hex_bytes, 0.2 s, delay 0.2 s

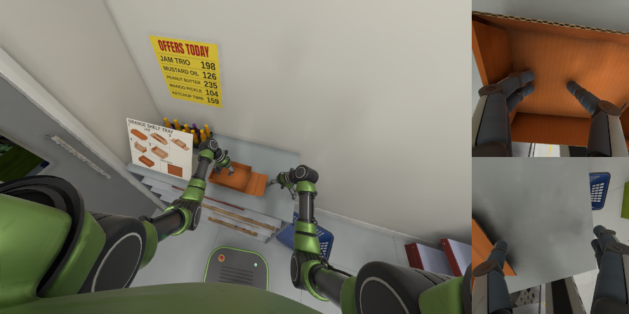R 256 824 357, 6 100 -4, 86 -7 -51, 126, tips 0 -78 144, 12 74 147, -12 73 147. L -71 844 485, 0 100 0, 95 1 -30, 50, tips 0 35 146, 12 -32 147, -12 -33 147. Base. Camera 862, 0 81 58, 100 0 0

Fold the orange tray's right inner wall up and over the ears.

7FA7F680280080080000080080E8048008008008008008008008008008008008008898008008008008008008007F4800800800800
